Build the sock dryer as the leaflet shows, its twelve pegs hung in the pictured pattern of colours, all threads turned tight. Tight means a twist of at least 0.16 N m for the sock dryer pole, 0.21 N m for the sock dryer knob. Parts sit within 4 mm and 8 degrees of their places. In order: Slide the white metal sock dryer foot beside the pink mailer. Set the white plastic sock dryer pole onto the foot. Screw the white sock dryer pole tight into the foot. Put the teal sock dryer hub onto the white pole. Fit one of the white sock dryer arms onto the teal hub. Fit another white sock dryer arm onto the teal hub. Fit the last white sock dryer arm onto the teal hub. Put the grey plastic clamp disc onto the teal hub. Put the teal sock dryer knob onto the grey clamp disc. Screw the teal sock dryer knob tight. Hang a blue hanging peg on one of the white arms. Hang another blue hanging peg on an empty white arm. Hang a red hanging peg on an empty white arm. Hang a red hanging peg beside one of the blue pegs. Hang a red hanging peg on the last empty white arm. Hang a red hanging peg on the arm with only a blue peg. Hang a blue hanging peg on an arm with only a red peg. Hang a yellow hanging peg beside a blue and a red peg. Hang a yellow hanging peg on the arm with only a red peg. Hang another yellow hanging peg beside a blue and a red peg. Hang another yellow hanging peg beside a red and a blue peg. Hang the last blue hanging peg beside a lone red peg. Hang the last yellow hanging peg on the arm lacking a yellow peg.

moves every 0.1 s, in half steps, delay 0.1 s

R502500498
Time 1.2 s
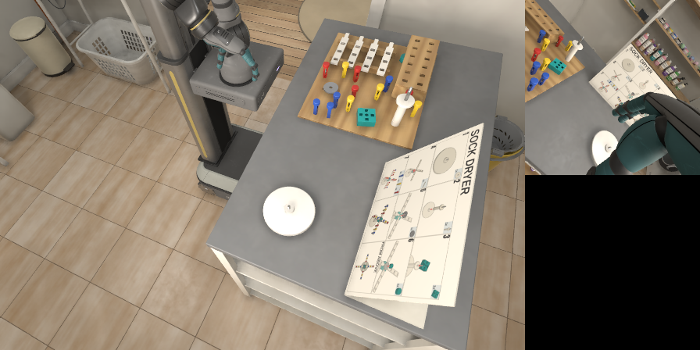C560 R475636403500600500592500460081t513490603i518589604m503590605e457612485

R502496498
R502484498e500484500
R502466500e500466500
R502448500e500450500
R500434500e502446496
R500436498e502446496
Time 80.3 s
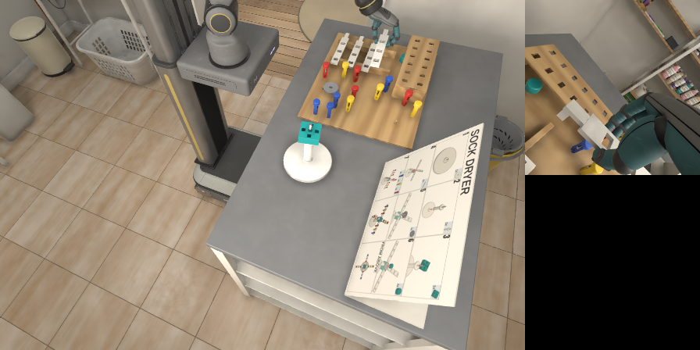C560 R579670462503600495593495464022t513522604i517556605m504557605e482592483

R426426395494494497500
R426430393
R426436391494496499500
R422444386494494499500
R421454384494494497500
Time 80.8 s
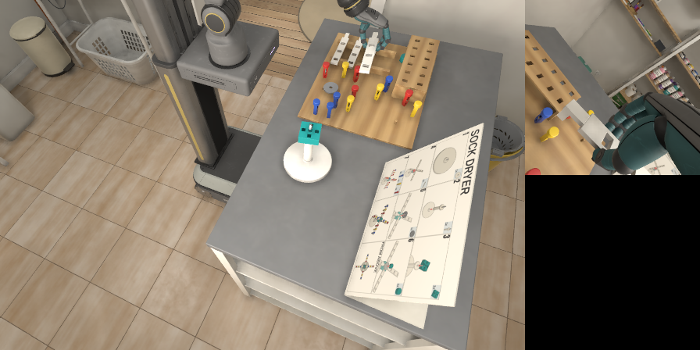C560 R564655440506600492594492467022t513522604i517556605m504557605e467588480

R419468380494494497500
R419480380492494497500
R417492378492494497500
R417502380492494497500
R415508377492494497500
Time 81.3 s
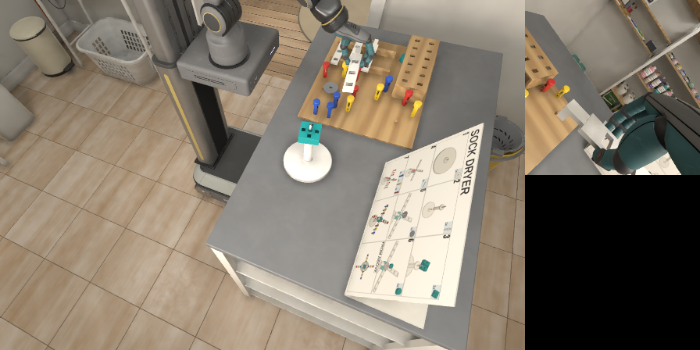C560 R548649416508599488595489472022t513522604i517556605m504557605e463588479

R417512380492494499500
R417512378492494499500
R417514380492494499500
R417514380492494497500
R417516382492494497500
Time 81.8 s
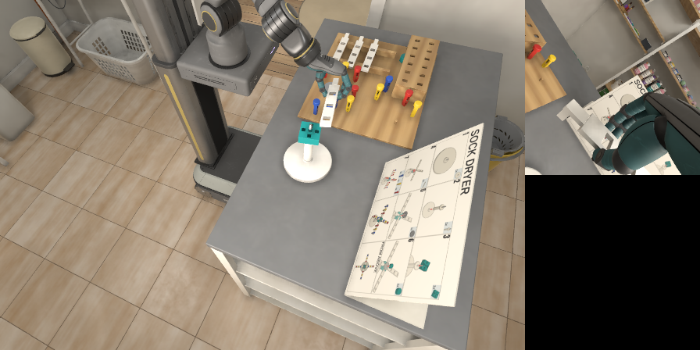C560 R531651391510598483596486477022t513522604i517556605m504557605e467590470

R424532390494496497500
R435550405494496497500
R456566436t500508498i501494498m500496498
R475566464
R491548485
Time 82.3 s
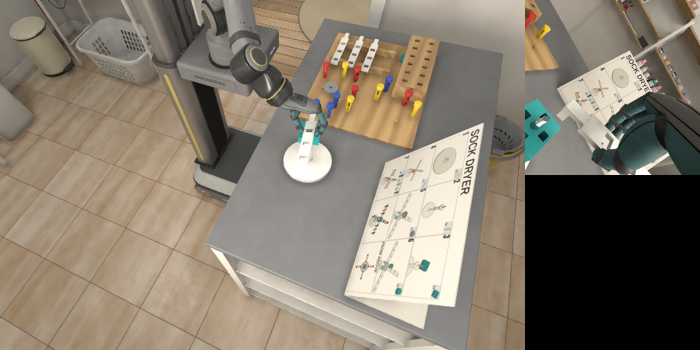C560 R516658369513597480597483481022t513522604i517556605m504557605e471596455

R496526496
hold
hold
Rt501509498i499496499m500497499
hold
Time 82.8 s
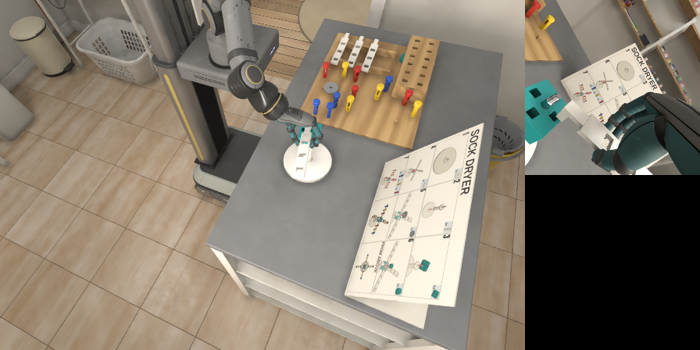C560 R514665367513597479597483481022t512521604i518556605m504556604e472598452

hold
R502500500
R504498502
hold
hold
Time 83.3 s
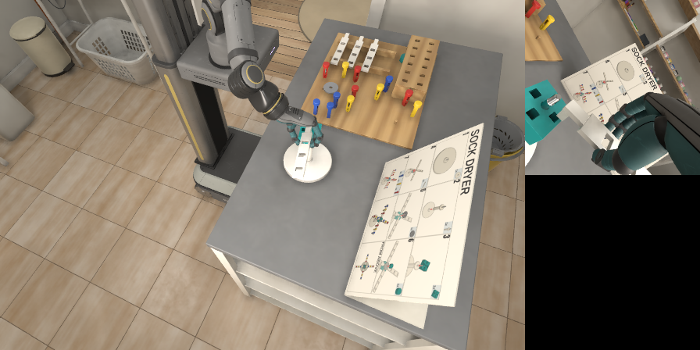C560 R515664368513597479597483481022t513522604i518556605m504556604e472598452

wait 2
R502504500500500502500
R502508500500500504500
R502510500
R502510500
R500510500
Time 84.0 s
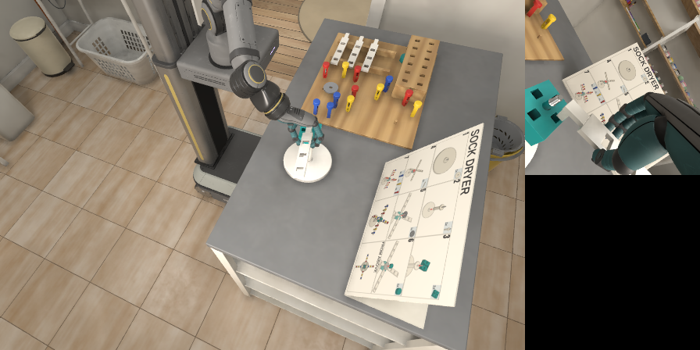C560 R515665368512597479597484481022t513522604i518556605m504556604e472598453

R500508500
R498506502
R498504504
R497502506
R498502504502500502500
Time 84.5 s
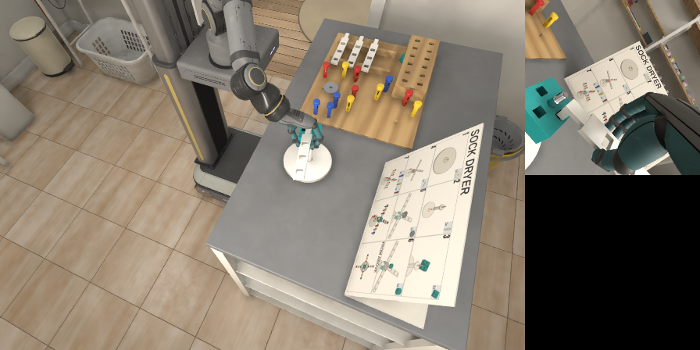C560 R515667368511597479597485481022t513522604i518556605m504556604e472598452

R502506498511502509500
R507510493520502518500
R511516489526504523500
R511518489524504522500
R507514493517502516500
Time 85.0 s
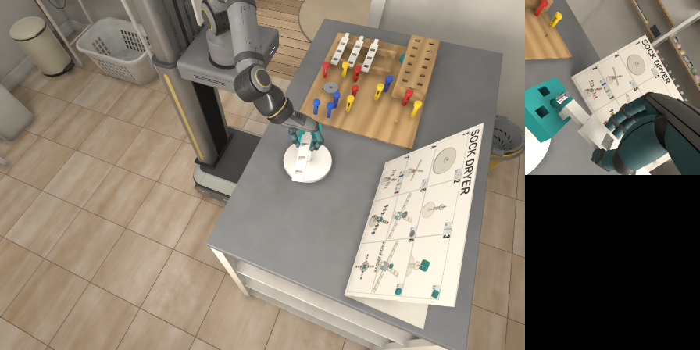C560 R515669368504599488598494479022t513522604i518556605m504556604e475600450

R504508496
hold
hold
hold
R500504502496502502500t501514496i500492498m500495498
R502510502494502503500t501518495i500490497m500494498
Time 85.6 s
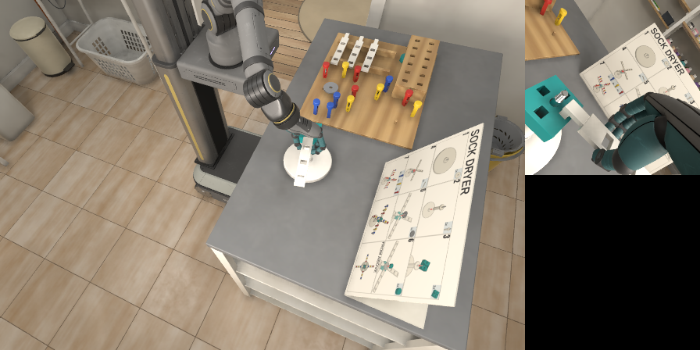C560 R516671367497600495598502478022t513522604i518556605m504556604e478604447

R502516502
R502520502t502518495i499489497
R500518500504500500500m500493498
R500512498508500499500t502513496i500492498m500495498
R500506498508500499500t501504499i500497499m500498499
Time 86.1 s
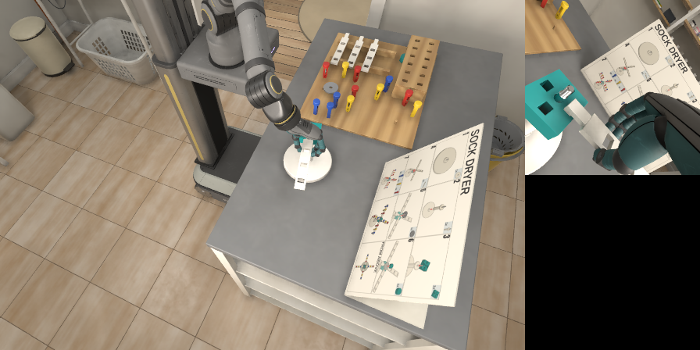C560 R516674367495600493597503477021t512523604i517556605m503557604e478603447

R500502498t500499500i501500500m500501500
Rt500499500i500501500
Rt500499500i500502500m500502500
Rt500498500i500503500m500503500
Rt500494500i500506500m500506500
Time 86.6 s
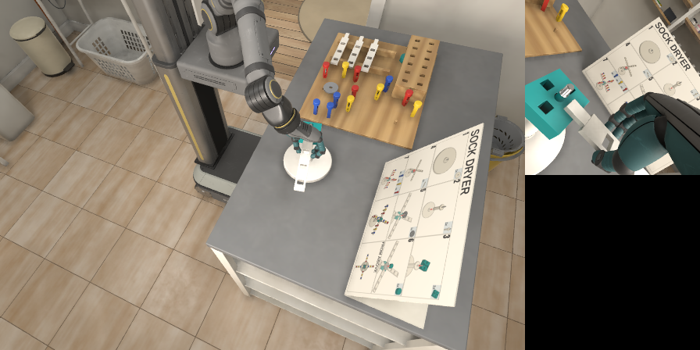C560 R516674367496600496597503477025t512520604i518558605m503558605e478605446

Rt501492500i500507500m500507500
Rt501494500
Ri500503500
hold
Ri500501500
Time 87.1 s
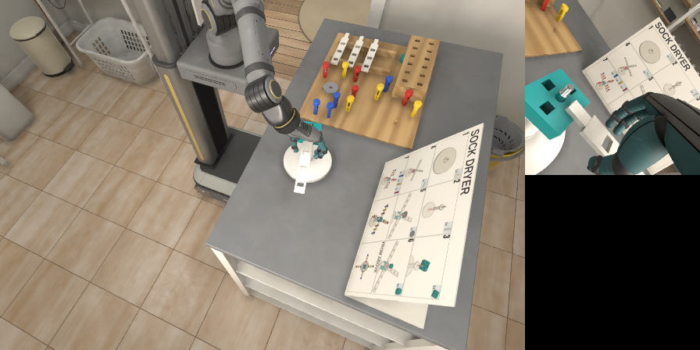C560 R516674367496600496597503477040t513513604i518566605m503566605e478605446

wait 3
R502474502
R507448507
R529428529500502500500
R553430553
R577446580502504498500
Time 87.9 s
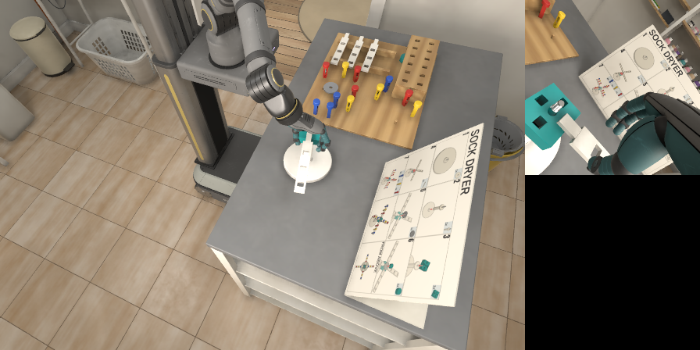C560 R518667369496600496597503477040t513513604i518566605m503566605e478603448

R592462593502504498500
R597476600502506498500
R599484604
R594492607500504498500
R590500611500504498500
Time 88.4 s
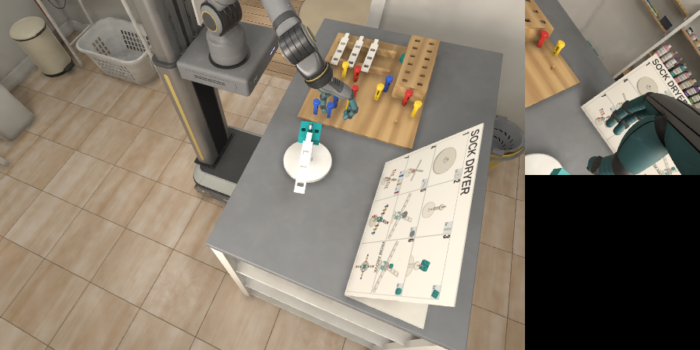C560 R536660389497600497596502474040t513513604i518566605m503566605e478595461

R581512616502504498500
R575520620502504498500
R567532621502504498500
R563538622500504498500
R557546622500504500500
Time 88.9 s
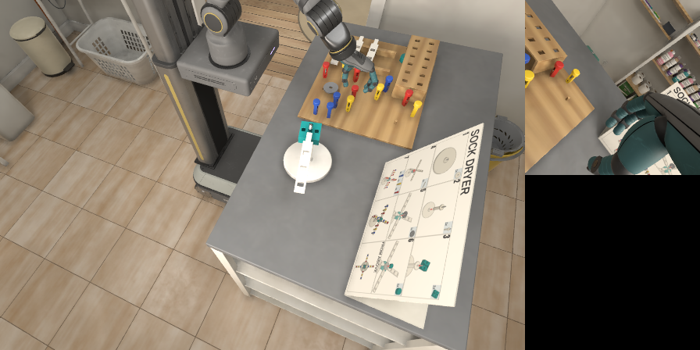C560 R553663413498600498596501470040t513513604i518566605m503566605e477591472

R553550623500506500500
R551552623
R551552623502504498500
R551552623502504498500
R551552623502504498500
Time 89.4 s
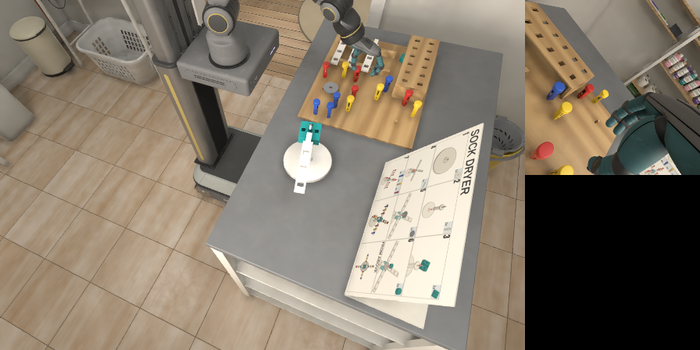C560 R563674439498600498594501467040t513513604i518566605m503566605e477591479

R551552623502504498500e541514556
R551552623502504498500
R549552623502504498500
R548552625500506498500
R548552625
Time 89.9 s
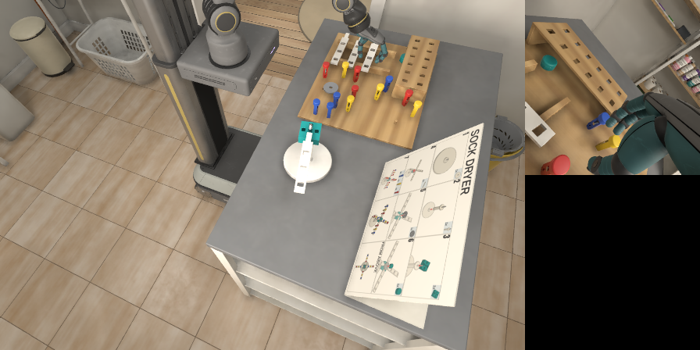C560 R574685465499600500593501464040t513513604i518566605m503566605e486594490

R551552623500504498500
R551550621502504498500
R547550617502504498500
R539550598
R527546573500502498500
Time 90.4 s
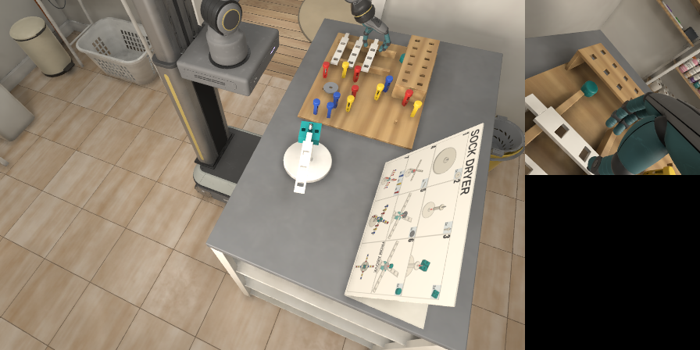C560 R584696490499600500592501461040t513513604i518566605m503566605e494604508

R516532542
hold
hold
hold
hold
hold
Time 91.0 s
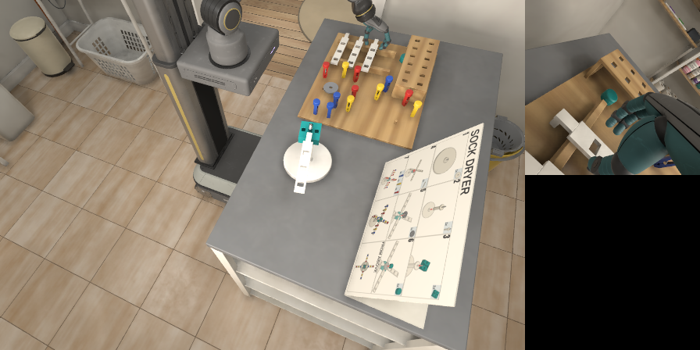C560 R587701498500600500592500460040t513513604i518566605m503566605e497611515

hold
R499498494
hold
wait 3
R498512500
R498526500500502500500t500503500i500498500m500498500
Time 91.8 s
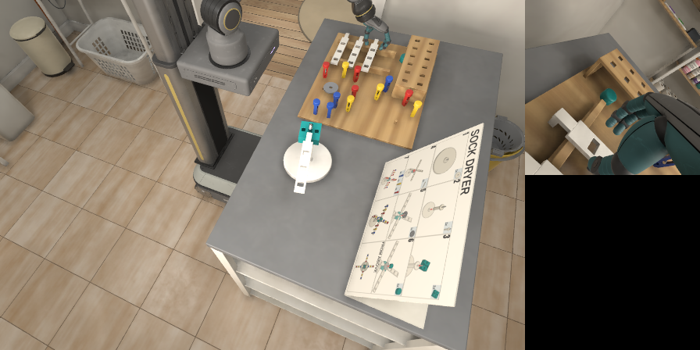C560 R587701497500600500592500460040t513513604i518566605m503566605e497610515

R498536500t500509500i500492500m500493500
R500534498t500512500i500488500m500489500
R500524498t500511500i500489500m500489500
Rt500502500i500499500m501500500
Rt501505499i499498499m501501500
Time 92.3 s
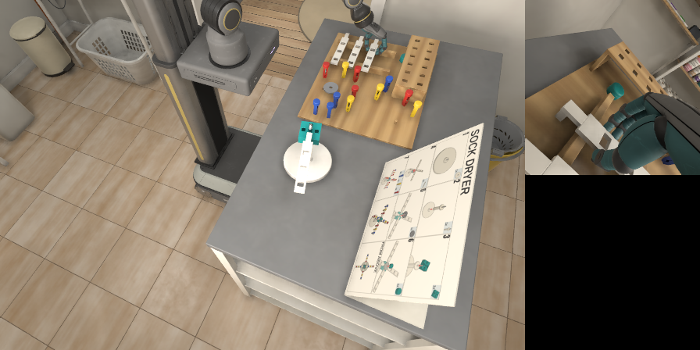C560 R586707497500600500591500459023t513521605i518556605m503556605e499613516

Rt501509497i499497498m500500499
hold
Rt501509498i500493499m500496499
hold
hold
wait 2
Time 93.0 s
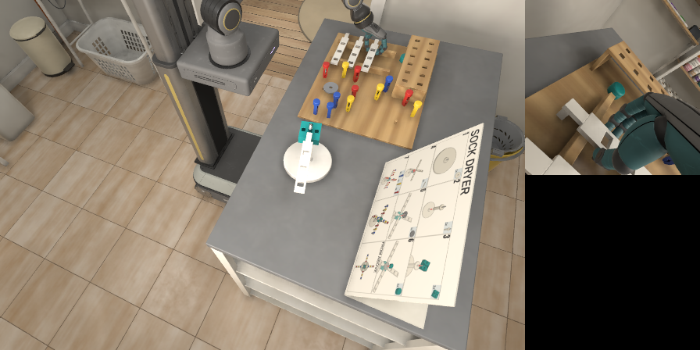C560 R586707497500600500591500459022t513522604i518557605m504557605e499614516

hold
hold
hold
R500502500
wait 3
R498474498
R498442498
R498402496
R493380491500502500500
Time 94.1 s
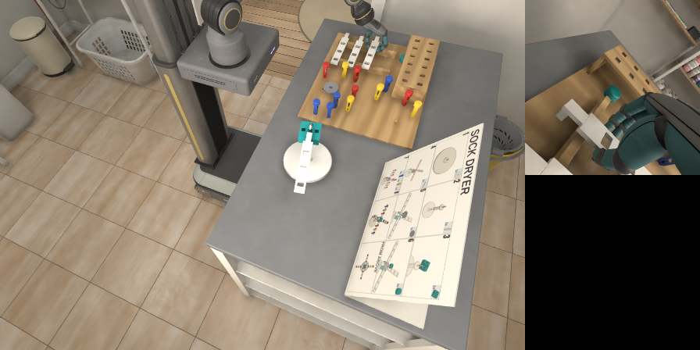C560 R586702497500600500591500460022t513522604i518557605m504557605e498612516

R480372474500508502500
R466378455500516504500
R446402429498526504500
R432428409495534506500
R420452394495538506500
